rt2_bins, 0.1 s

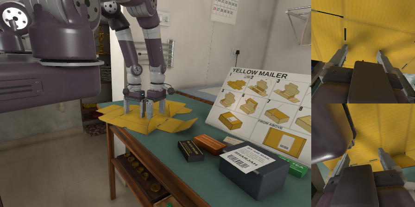R 493 -54 33, 1 1 -100, 99 11 1, 90. L 456 60 15, 0 0 -100, 20 -98 0, 90. Base. Camera -97 -565 328, 72 63 -30, 67 -75 4

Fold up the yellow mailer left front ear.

0 128 128 123 128 128 130 12 128 128 128 128 128 128 11 128 128 128
